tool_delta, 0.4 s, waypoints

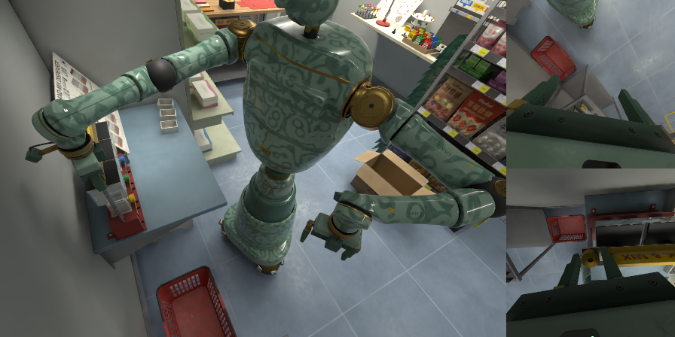R -365 587 405, 0 100 0, -60 0 80, 38. L 269 656 273, -1 100 0, 92 1 -39, 110. Base. Camera 1680, 8 77 63, 99 -10 0

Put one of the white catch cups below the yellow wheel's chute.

R500500500499500405500 L500500500
